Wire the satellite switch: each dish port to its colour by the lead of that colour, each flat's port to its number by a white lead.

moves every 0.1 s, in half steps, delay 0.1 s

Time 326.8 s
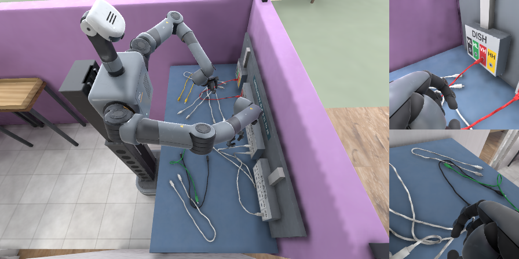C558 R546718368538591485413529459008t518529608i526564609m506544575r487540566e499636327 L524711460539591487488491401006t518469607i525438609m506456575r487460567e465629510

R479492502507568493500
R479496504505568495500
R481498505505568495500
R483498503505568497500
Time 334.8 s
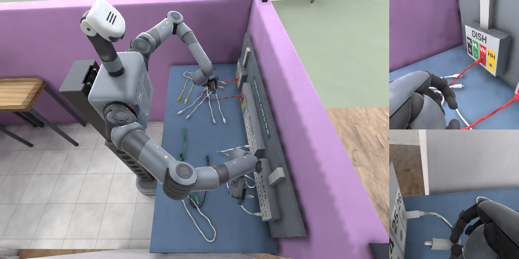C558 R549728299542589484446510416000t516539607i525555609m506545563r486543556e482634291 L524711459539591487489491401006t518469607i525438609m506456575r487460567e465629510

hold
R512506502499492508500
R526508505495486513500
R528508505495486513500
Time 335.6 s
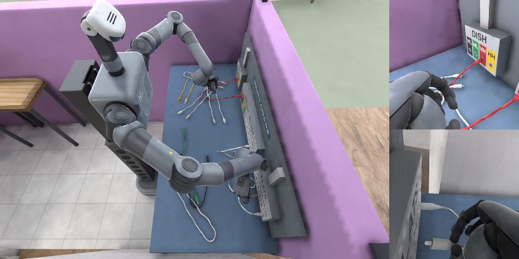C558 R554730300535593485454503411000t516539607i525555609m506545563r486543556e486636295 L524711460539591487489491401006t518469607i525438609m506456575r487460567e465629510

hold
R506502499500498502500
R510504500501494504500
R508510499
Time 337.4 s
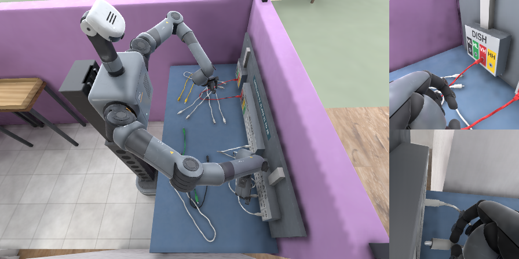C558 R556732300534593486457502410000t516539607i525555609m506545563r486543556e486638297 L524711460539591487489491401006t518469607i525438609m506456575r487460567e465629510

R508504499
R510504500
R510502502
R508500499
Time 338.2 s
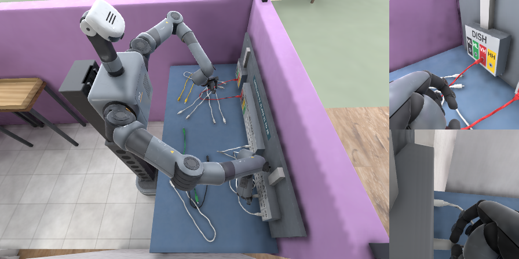C558 R558732300534593487457503410000t515539607i525555609m506545563r486543556e487639298 L524711459540591487488491401006t518469607i525438609m506456575r487460567e465629510

R508492501499496494500t505513493i499487492
R508492503t505514492i499485491
Ri499485490
R509498506500498498500
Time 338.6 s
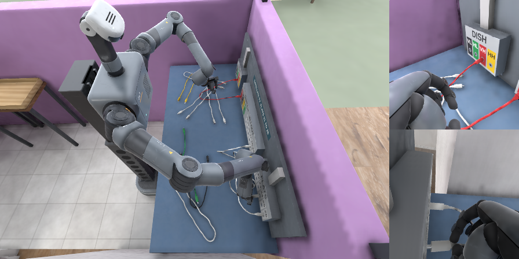C558 R558730299538592487459504409000t514540607i525555609m506545563r486543556e486637296 L524711459540591487488491401006t518469607i525438609m506456575r487460567e465629509

L502502502
hold
hold
R513498508
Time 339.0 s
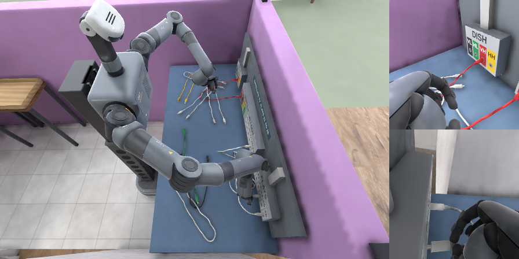C558 R558730300538591487459504409000t514540607i525555609m506545563r486543556e486637296 L524711459540591487488491401006t518469607i525438609m506456575r487460567e465629510

R516496511
R520494514
R524494515
R524498513
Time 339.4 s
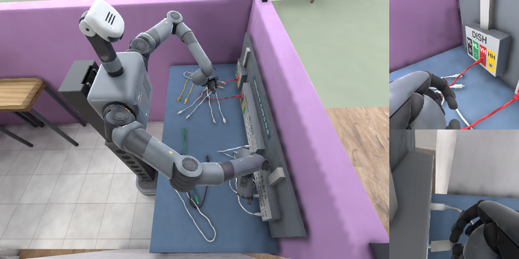C558 R559730300538591487459504409000t514541607i525555609m506545563r486543556e486637297 L524710459540591487488491401006t518469607i525438609m506456575r487460567e465629510

R524498513 L504506503
R528498513
R530498514
R532498514
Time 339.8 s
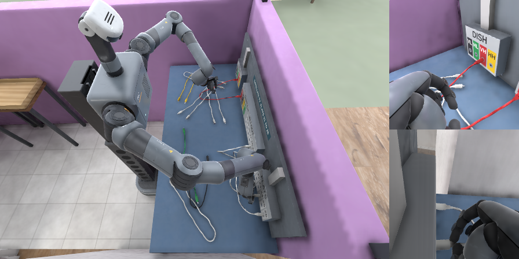C558 R559729301538592486458504409000t514542607i525556609m506545563r486543556e487638298 L523710459540591487488491401006t518469607i525438609m506456575r487460567e465629510

R530498516
R520498512
R509498508 L508506503
R499500506
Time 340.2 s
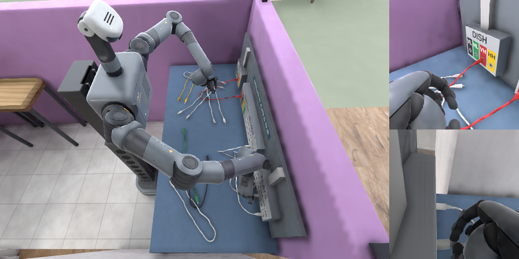C558 R560729301538591486458504409000t514542607i525557609m506545563r486543556e487638298 L523710459540591487488491401006t518469607i525438609m506456575r487460567e465629509

R493500505
R493500505
R493500503 L500502500
hold
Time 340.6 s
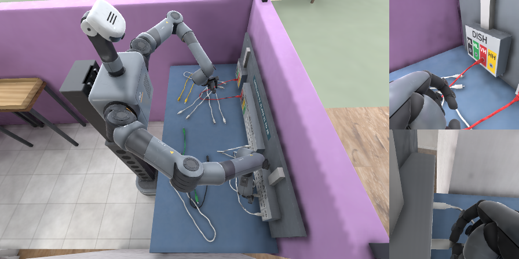C558 R559729301539591487459504409000t515541607i525556609m506545563r486543556e487637297 L524711460539591488489491401006t518469607i525438609m506456575r487460567e464629510

R495500503 L500502498
R493500503
L498502500
Rt505514491i499484490m500500501 L498502498500502500500
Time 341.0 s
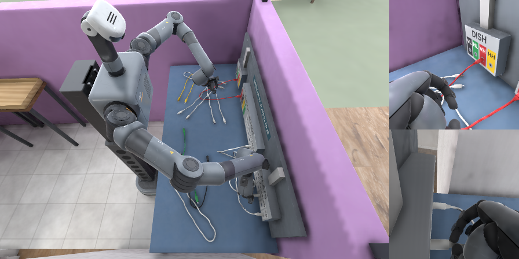C558 R559729301539591487460505409000t515541608i525555610m506545563r486543556e486636296 L525711460539591487489491401006t518469607i525438609m506456575r487460567e465629510

R495500503t504509494i499489493m500499503r500499502 L505512487500516500500
R497500504t503499498i500499497m500498507r500497506 L511522474500530500500
R499498504t503491500i501507499m500501508r500499506 L518534459500546500500
R497492504t502491500i501508499m500500509r500499506 L524544449500558498500
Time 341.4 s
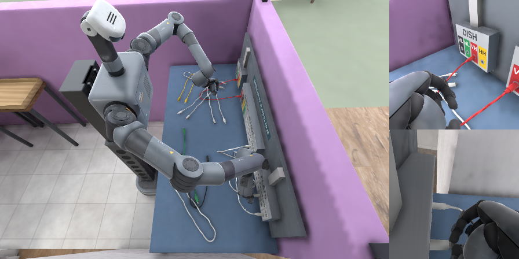C558 R559729301539591487460504409000t515539608i525555609m506544566r487541559e486637296 L526713456538591483477491403006t518469607i525438609m506456575r487460567e466630509

R486476501t501492501i501507501r500500505 L527552444500564498500
R470460496500498500500t500497500i500502500 L529552442500564498500
R445452480500488500500r500500502 L530556438500566498500
R424454459502478500500 L527558442500564498500
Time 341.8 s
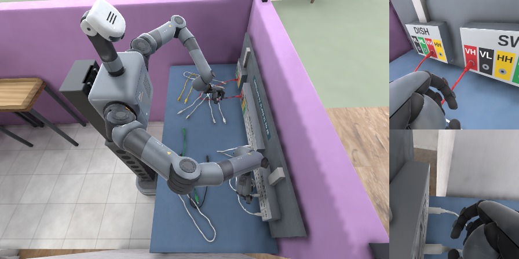C558 R556724301539591488460505408006t518530608i525563609m506544575r487541566e484633293 L532723444527591469438492422006t518469607i525438609m506456575r487460567e468634507

R418460440502468500500 L519550455500548498500
R420468428504460501500 L510540469500530498500e517514485
R425474423504454501500 L505526485500514500500e512508488
R431480424504454501500 Le505498497
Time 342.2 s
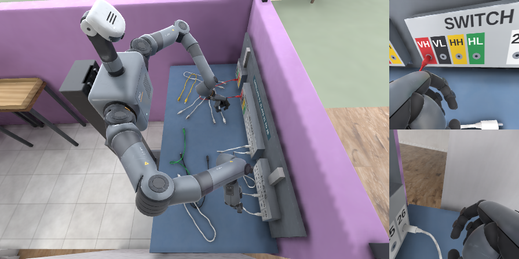C558 R539715290541591498482506402006t518530607i525562608m506544575r487541567e464620276 L536734434515591462414493449006t518469607i525438609m506456575r487460567e472638503

R443484435502462500500
R460488452502472500500
R482496474502484500500
R496502491
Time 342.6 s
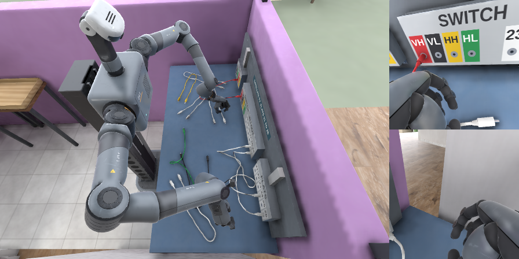C558 R527711277540591512511508401006t518530607i525562608m506544575r487541567e440613269 L536735433515591462413493451006t518469607i525438609m506456575r487460567e473638503

hold
hold
L505514483
L508528467
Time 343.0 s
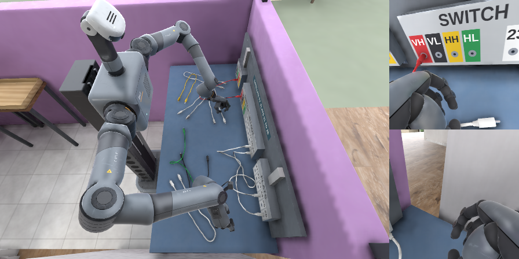C558 R527711276539591514513509401006t518530607i525562608m506544575r487541567e438612269 L536735433515591462413493451006t518469607i525438609m506456575r487460567e473638503

L508542467
L508550477
L504542489
L501526496
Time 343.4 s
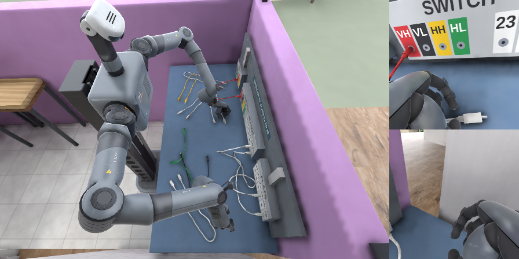C558 R527711276539591513513509401006t518530607i525562608m506544575r487541567e438612269 L538743427514591462413493451006t518469607i525438609m506456575r487460567e477646497

hold
hold
Lt500499500i500503499m500500499
Lt500496499i500505498m500500497r500500497
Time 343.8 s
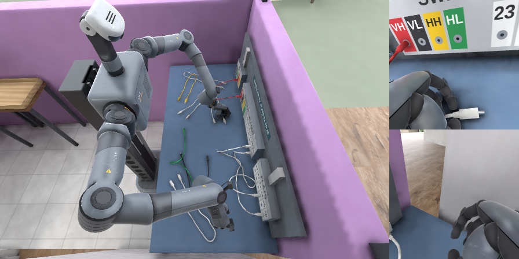C558 R526711276539591513513509401006t518530607i525562608m506544575r487541567e438612269 L538746427515591462413493451005t518469607i525438609m506456575r487460567e478648496

Lt500494498i499507497
L500504502t500490497i499509496m500500497r500500497
Lt501489496i499510496m500500497r500500497
Lm500500497r500500497
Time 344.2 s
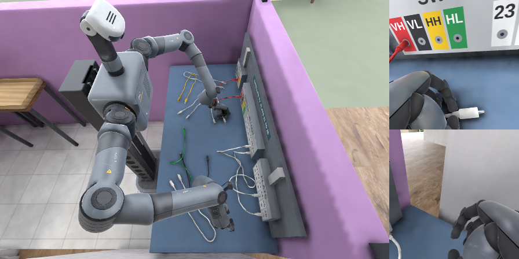C558 R527711276539591513513509401006t518530607i525562608m506544575r487541567e438612269 L538746427515591462413493451000t518464605i525445606m506456572r487460564e478648496

Lt501490496i499509496m500500497r500500497
L500502500t502488495i499511495m500500497r500500497
L500490500i499511494m500500497
L500470500t502487494i499511494m500500497r500499498
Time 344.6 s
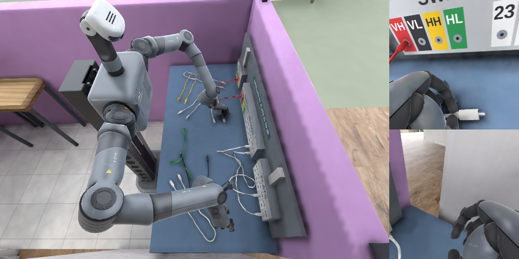C558 R527711276539591513513509401006t518530607i525562608m506544575r487541567e438612269 L538746427515591462413493451000t517462606i525446607m506456568r487460560e478648496

L502444490500492502500t502489495i499510495m500500497r500499498
L503422474499480506500t502494498i500506498
L503424460498462510500m500499498r500499499
L505438450495448513500t502491496i499508496
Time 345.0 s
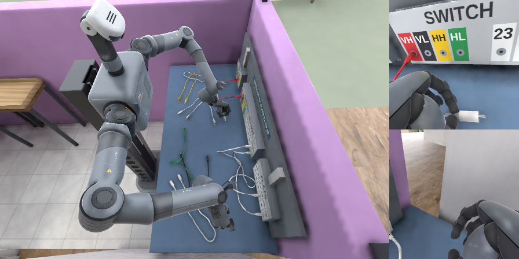C558 R527711276539591513513509401006t518530607i525562608m506544575r487541567e438612269 L538734425516591462417491444000t517462607i525446608m506456564r487459557e478642497

L504456444493440517500t502489495i499510494r500498499
L505468442491438517500t503488494i499511493
L507476440489436514500t503486493i499512492
L507482440490436512500t504486492i499513491
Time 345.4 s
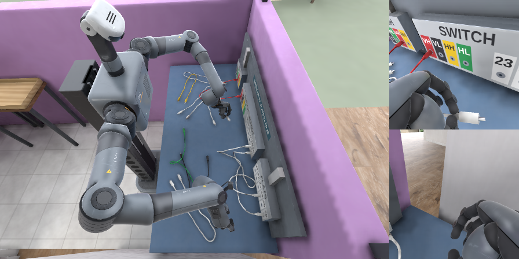C558 R527711276539591513513509401006t518530607i525562608m506544575r487541567e438612269 L539723413521592465449480417000t516461607i525447608m506455563r486457556e486645486

L507488442488438512500
L509494443486438510500
L513500443484438507500
L515504444483438505500
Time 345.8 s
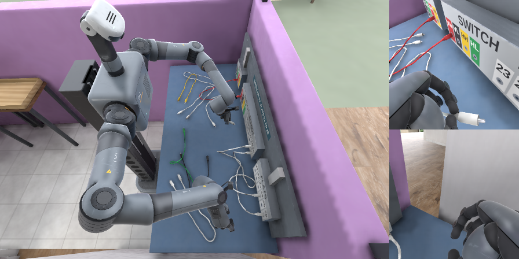C558 R527711276539591513513509401006t518530607i525562608m506544575r487541567e438612269 L541720401528591468494469405000t515460607i525447608m506455563r486457556e492651470

L520512447481438503500
L526520448482440501500
L528528458488454500500
L529532475494474499500
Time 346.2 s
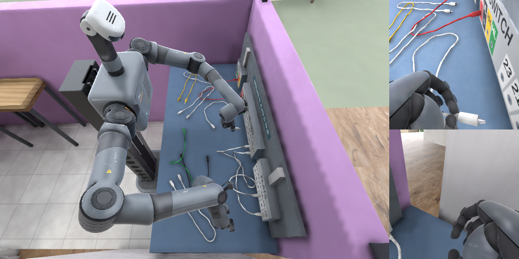C558 R527711276539591513513509401006t518530607i525562608m506544575r487541567e438612269 L546722389540588473538457418000t515460607i525447608m506455563r486457556e494656454

L522526490496490497500
hold
Lt504489494i499511493
Lt503493497i499507496
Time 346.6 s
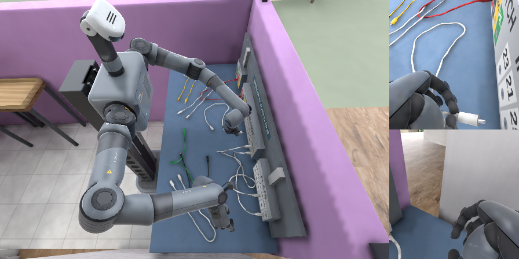C558 R527711275539591513513509401006t518530607i525562608m506544575r487541567e438612269 L550727385543587475547455424000t515460607i525447608m506455563r486457556e493658447

Lt503494498i499506497
hold
hold
hold
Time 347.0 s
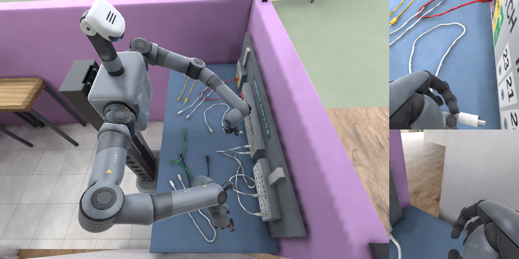C558 R527711276539591513513509401006t518530607i525562608m506544575r487541567e438612269 L550727386543586475547455424000t515461607i525447609m506455563r486457556e493658447

hold
hold
hold
hold
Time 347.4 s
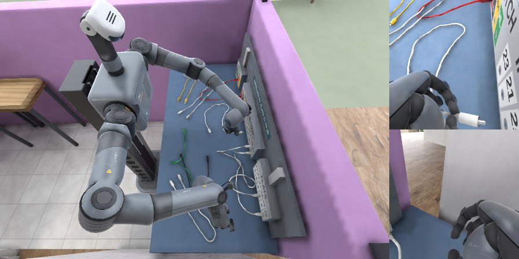C558 R527711276539591513513509401006t518530607i525562608m506544575r487541567e438612269 L550727386543586475547454424000t515461607i525447609m506455563r486457556e493658447

hold
hold
hold
hold
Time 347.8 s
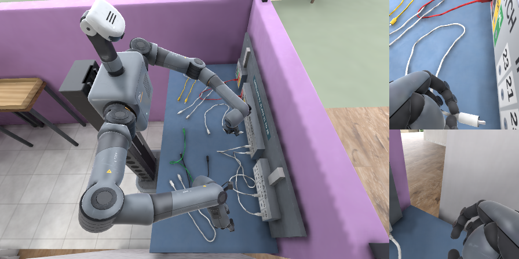C558 R527711276539591513513509401006t518530607i525562608m506544575r487541567e438612269 L550727386543586475547455424000t515461607i525447609m506455563r486457556e493658447

hold
hold
hold
hold
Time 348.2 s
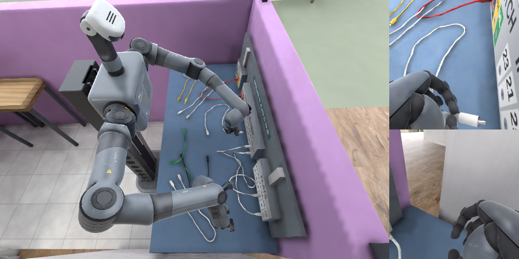C558 R527711276539591513513509401006t518530607i525562608m506544575r487541567e438612269 L550727386543586475547455424000t515461607i525447609m506455563r486457556e493658447

hold
hold
hold
hold
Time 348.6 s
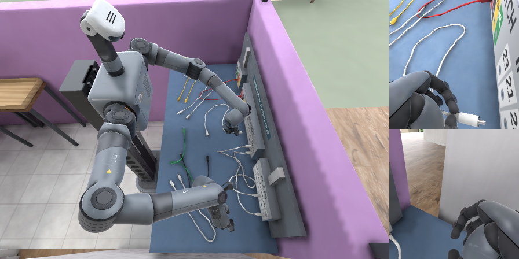C558 R527711276539591513513509401006t518530607i525562608m506544575r487541567e438612269 L550727386543586475547455424000t515461607i525447609m506455563r486457556e493658447

L496502499 B502500500
L488502500 B505500500
L482502499 B509500500
L480504500 B511500500
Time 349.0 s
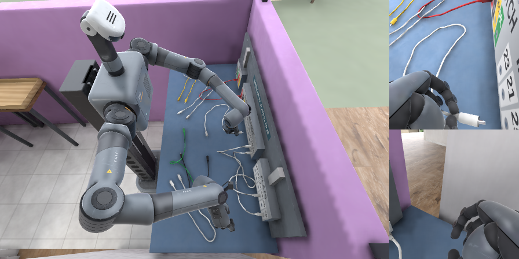C558 R527711276539591513513509401006t518530607i525562608m506544575r487541567e439612269 L550726386544586475546454424000t515461607i525447609m506455563r486457556e494658448

L478504500 B513500500
L476502500500500502500 B513500500
L476502500 B512500500
L480502500 B510500500
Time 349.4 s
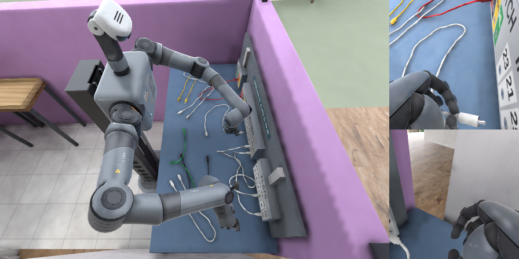C558 R533711276539591513513509401006t518530607i525562608m506544575r487541567e444612269 L550727385543586475547454424000t515461607i525447609m506455563r486457556e499659450

L484500501 B508500500
L490500500
hold
hold
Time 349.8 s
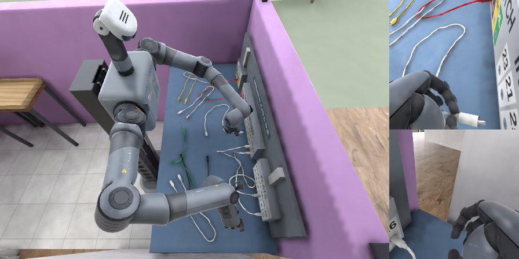C558 R537711276539591513513509401006t518530607i525562608m506544575r487541567e448612269 L550727386543587475547455424000t515461607i525447609m506455563r486457556e502660452

hold
hold
hold
L525504498504492509500
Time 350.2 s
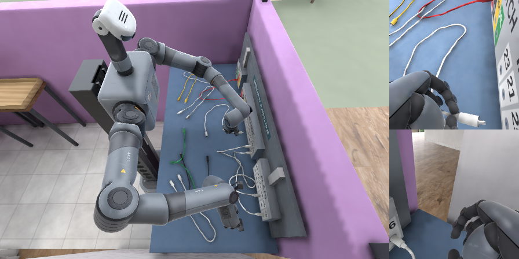C558 R536711276539591513513509401006t518530607i525562608m506544575r487541567e448612269 L550727386543587475547455424000t515461607i525447609m506455563r486457556e502660452

L542506495507484516500
L529512495506488511500
L511518498t503492496i499508495
L502516500t503493497i499507496
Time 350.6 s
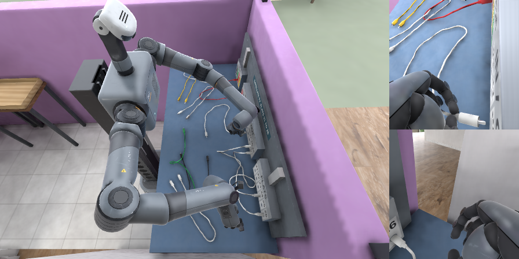C558 R536711276539591513513509401006t518530607i525562608m506544575r487541567e448612269 L555728385538591481556461426000t515461607i525447609m506455563r486457556e502658443

hold
L500504502
hold
hold
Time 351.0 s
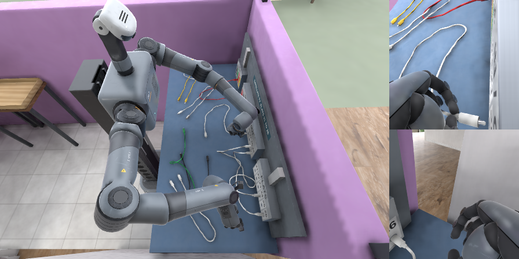C558 R536711276539591513513509401006t518530607i525562608m506544575r487541567e448612269 L556730385538591481555461426000t515461607i525447609m506455563r486457556e502658442

hold
L502502500
L506502503
L508500501
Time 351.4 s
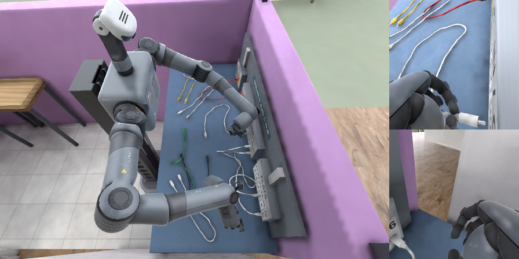C558 R536711276539591513513509401006t518530607i525562608m506544575r487541567e448612269 L556730385538591481556461426000t515461607i525447609m506455563r486457556e502658442

L510500500
L510502500
L512502500i500508495
L512498500496498497500t504491495i499510494
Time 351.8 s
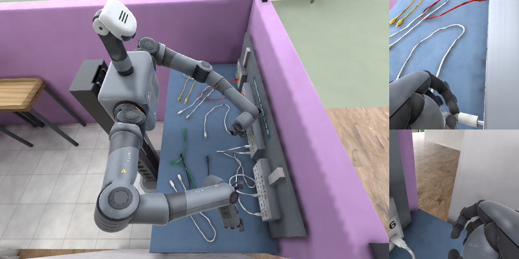C558 R536711276539591513513509401006t518530607i525562608m506544575r487541567e448612269 L557730385538591481556462426000t515461607i525446609m506455563r486457556e502658441

L513494498495498495500t504490494i499511493
L512492500495498493500t505488494i499512492
L512492500495498493500t506487493i499514491
L512496500t506487492i499515490
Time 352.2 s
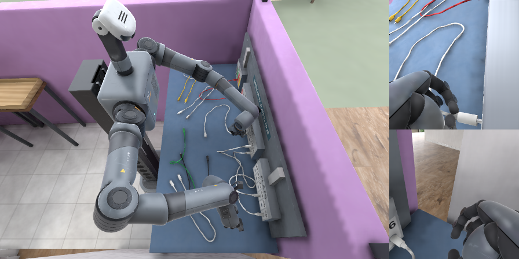C558 R536711276539591513513509401006t518530607i525562608m506544575r487541567e448612269 L558729385540589479555458428000t513459607i525446609m506455563r486457556e502658442

Lt506487492
hold
hold
hold
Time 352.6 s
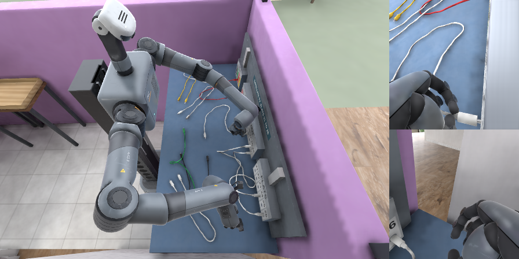C558 R536711276539591513513509401006t518530607i525562608m506544575r487541567e448612269 L559728385542588478555456429000t513459607i525446609m506455563r486457556e502658443

L514500499
L516498499
L519496497
L523496496
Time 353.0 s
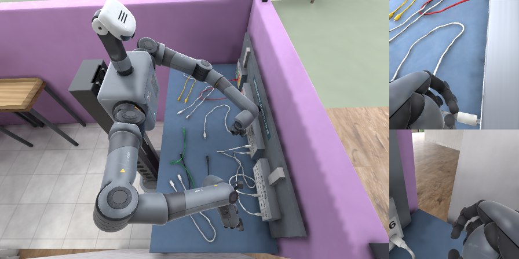C558 R536710276539591513513509401006t518530607i525562608m506544575r487541567e448612269 L559728385542588478555457429000t513458606i525446609m506455563r486457556e503658442

L525498495
L527500495
L529500495
L525500495
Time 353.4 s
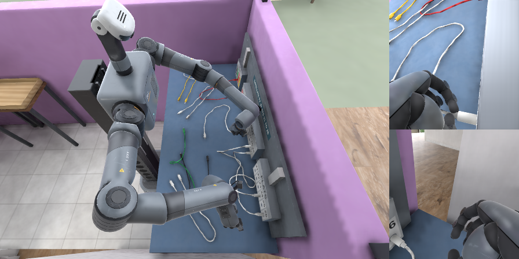C558 R535710276539591513513509401006t518530607i525562608m506544575r487541567e448612269 L560728384542588479556457429000t513457606i525445609m506455563r486457556e503657441

L526500493
hold
L517500495
R507508497 L507502497
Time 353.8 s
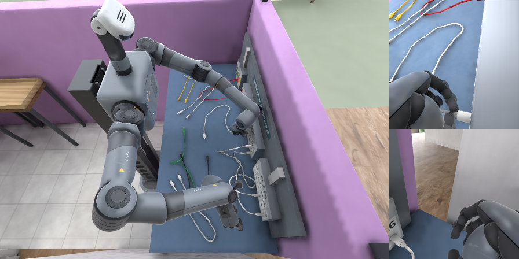C558 R535710276540591513513509401006t518530607i525562608m506544575r487541567e448612269 L560728384541589479556457429000t513456606i525443609m506455563r486457556e503657440

L498502500
R504504499 L491502502
L492502501
hold
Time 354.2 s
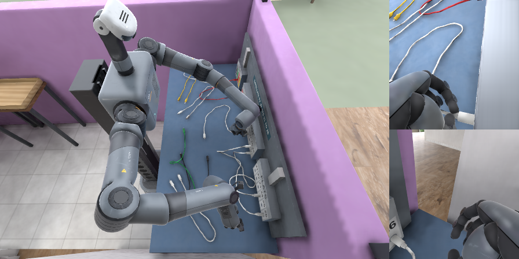C558 R536711276539591513513509401006t518530607i525562608m506544575r487541567e448612269 L560728385542588478555456429000t513458606i525446609m506455563r486457556e503657443

hold
R493504517500504500500 L498500498t506489494i499513491m500500501r500501501
R489506537500510500500 L501500496t505497497i500505495m500501505r500502504
R486508552500520500500 L501498496t504507501i500495499m500503508r500500507
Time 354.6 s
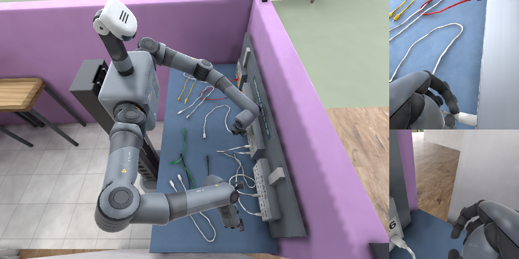C558 R536711277539591513512509401006t518530607i525562608m506544575r487541567e448612269 L560728385542588478555456429000t513459607i524447609m506455563r486457556e503657443

R485508560500528500500 L498492498t504511502i501492500m500500507r500501508
R483510572500534500500 L488476500t504511501i501491500m500500506r500501507
R479512580500536500500 L472464509t501506500m500499505
R477514589498540500500 L458462539504506501500t500502500i500499500m500500503
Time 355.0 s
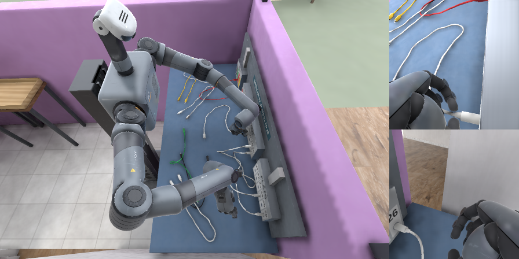C558 R532712289541591506493509401006t518530607i525562608m506544575r487541567e457615270 L559725384542588478555456429004t518468608i525439609m506456572r487459565e503657444

R476514599498542500500e593532538 L450468570508514501500t499499500
R476514609500546500500e597536548 L453476591510518502500
R475514613500548500500e597544561 L457484598512518502500e482492596
R473518613500548500500 L463490601514520501500
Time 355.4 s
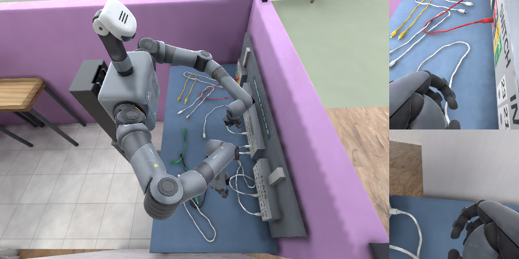C558 R527715309541591492462509408006t518530607i525562608m506544575r487541567e476622278 L549717397540589478548459423006t517470608i525438609m506456575r487459567e503655462

R473518613500548500500 L465492601514520501500
R473518613500548500500e571546578 L467492600512520500500
R473518613502548500500e567526590 L469494602512520500500
R475518613502548500500e558520594 L470494604514520501500
